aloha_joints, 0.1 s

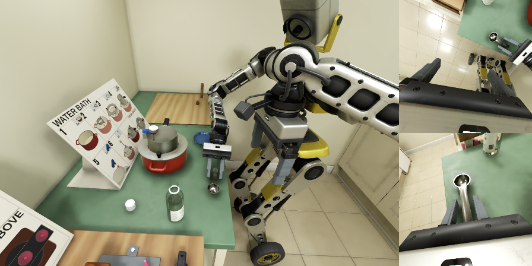R joints 50 15 -90 98 -143 32 17, 362 169 18, 21 79 -57, 97 -25 0, 35. L joints 142 87 -119 126 106 -107 40, 300 355 260, 0 0 -100, 0 -100 0, 110. Torso joints 406. Base. Camera 496 646 530, -12 -83 -55, -99 12 3
[2.480, 1.514, -2.081, 2.192, 1.847, -1.864, 0.706, 1.00, 0.876, 0.260, -1.565, 1.704, -2.501, 0.551, 0.296, 0.32, 0.406, 0.000, 0.000, 0.000]

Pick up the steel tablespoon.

[2.480, 1.515, -2.081, 2.192, 1.847, -1.864, 0.706, 1.00, 0.876, 0.260, -1.565, 1.704, -2.501, 0.551, 0.296, 0.08, 0.406, 0.000, 0.000, 0.000]
